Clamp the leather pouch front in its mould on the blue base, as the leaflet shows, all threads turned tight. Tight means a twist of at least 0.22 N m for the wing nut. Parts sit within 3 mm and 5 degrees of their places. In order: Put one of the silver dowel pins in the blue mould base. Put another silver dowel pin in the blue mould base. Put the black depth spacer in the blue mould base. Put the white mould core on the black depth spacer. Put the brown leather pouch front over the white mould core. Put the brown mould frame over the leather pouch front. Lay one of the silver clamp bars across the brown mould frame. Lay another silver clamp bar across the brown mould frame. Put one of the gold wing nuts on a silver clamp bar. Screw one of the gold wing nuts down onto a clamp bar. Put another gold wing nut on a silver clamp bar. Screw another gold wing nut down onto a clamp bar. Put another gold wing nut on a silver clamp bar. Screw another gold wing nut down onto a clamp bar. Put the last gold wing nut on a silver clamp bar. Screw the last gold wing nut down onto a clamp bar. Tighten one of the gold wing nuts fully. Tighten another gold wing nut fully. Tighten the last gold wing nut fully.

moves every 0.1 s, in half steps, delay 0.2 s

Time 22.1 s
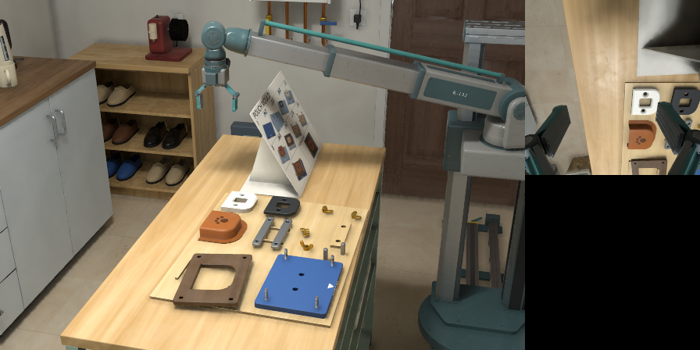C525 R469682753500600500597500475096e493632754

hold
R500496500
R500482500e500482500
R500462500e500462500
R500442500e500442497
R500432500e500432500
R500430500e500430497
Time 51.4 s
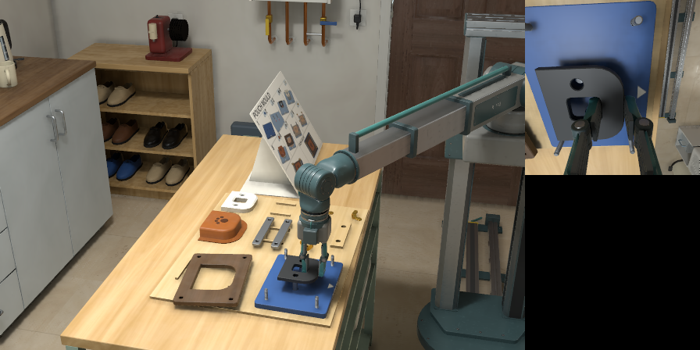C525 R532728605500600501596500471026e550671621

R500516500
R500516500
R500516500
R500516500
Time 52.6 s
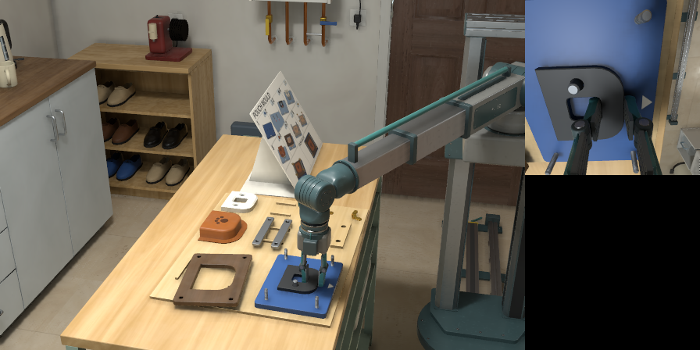C525 R532735605500600501596500471026e550677621

R500502500500500500515
hold
hold
hold
hold
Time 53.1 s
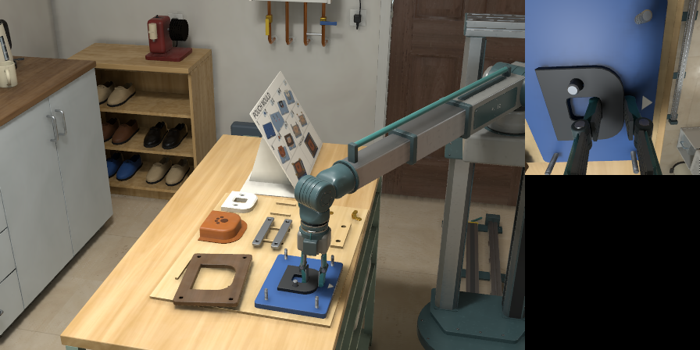C525 R532735605500600500596500471027e550677621

R500500500
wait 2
R499476502500500500506
R496452509
R481436536500508500500
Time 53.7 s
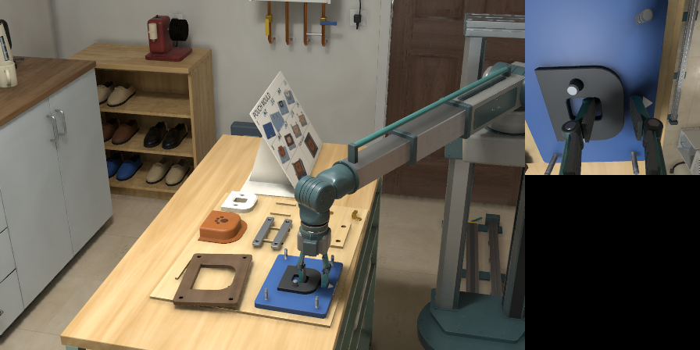C525 R532736605500600500596500471042e550677621

R467438570500518500500
R451458601500530500500
R443476619500540500500
R437490627500550500500
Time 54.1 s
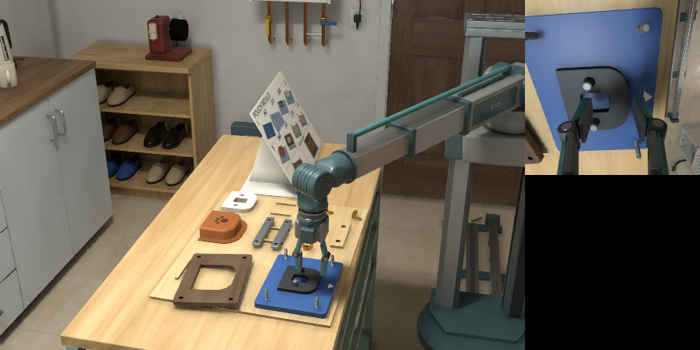C525 R529728609500600500595500468048e548670625

R436496632500556500500
R435500633500562500500
R435500633500566500500
R435500633502570501500
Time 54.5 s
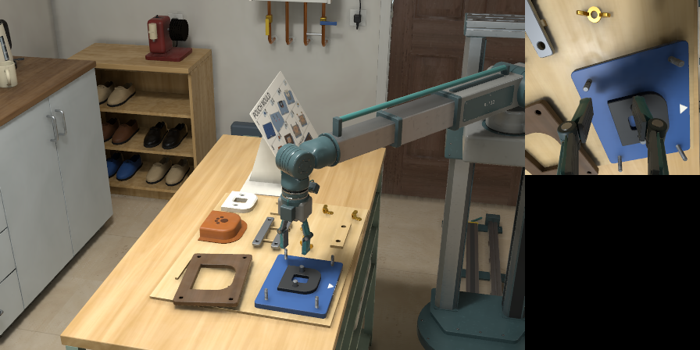C525 R520725628500600500584500446048e541668642

R435500633502572501500
R435500633502572501500
R435500633500572500500
R435500633500572500500
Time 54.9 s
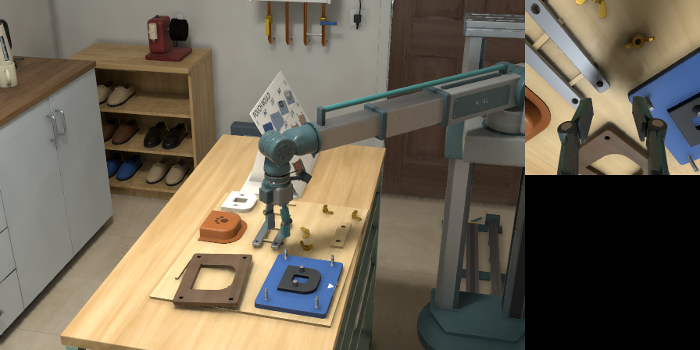C525 R510725649500600500559500419048e532668661

R435500633500570500500
R435500633500568500500
R435500633500564500500
R435500631500560500500
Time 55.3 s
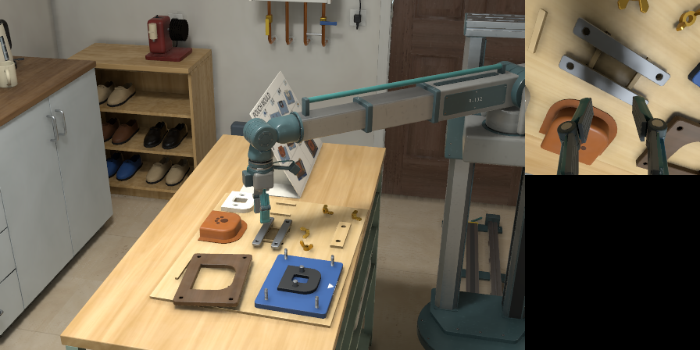C525 R500725670500600500523500403048e523668679

R436502629502554501500
R441506618502546501500
R449512604502536501500
R465524576500524500500
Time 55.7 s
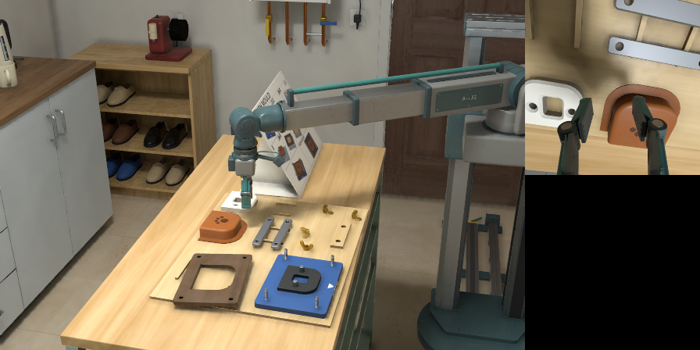C525 R490725691500600500490500401048e514668698

R477532548500514500500
R488528523
hold
hold
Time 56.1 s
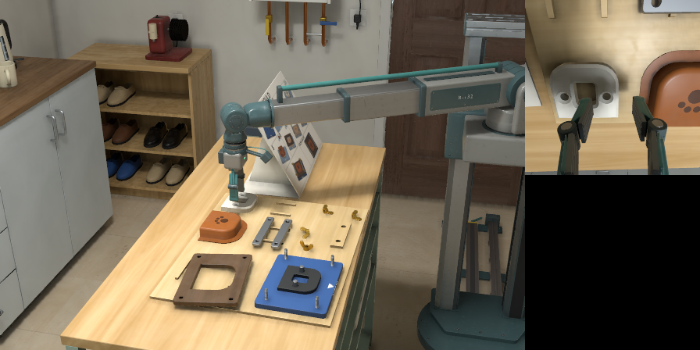C525 R483728705500600500473500404048e508670710

hold
hold
R503512502
R505524504
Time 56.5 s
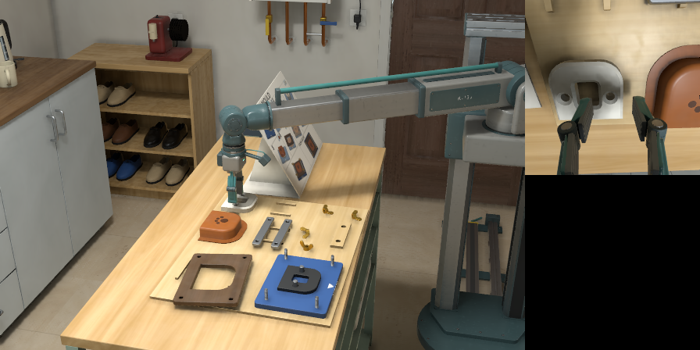C525 R482730706500600500472500404048e507672711

R505538504
R503542502
R502536501
R500528500
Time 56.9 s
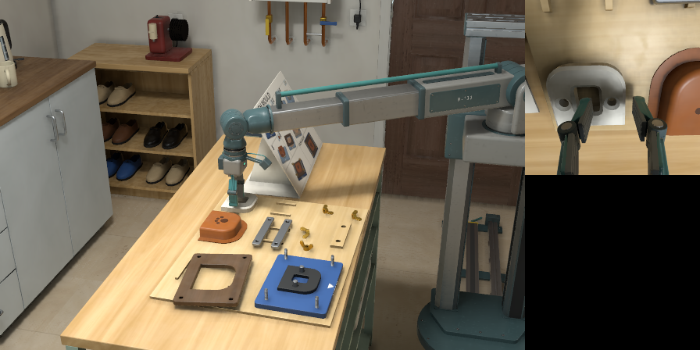C525 R483734706500600500472500404048e507675711

R500518500
hold
hold
hold
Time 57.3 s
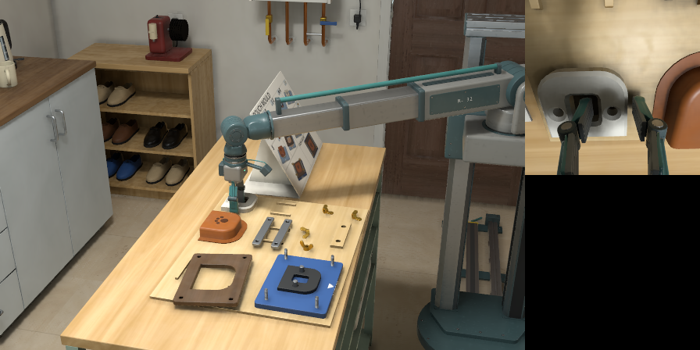C525 R483738706500600500473500404048e508679711

hold
R500500500500502500460
R500500500500502500460
R500500500500500500460
R500500500500500500460
R500500500500500500466
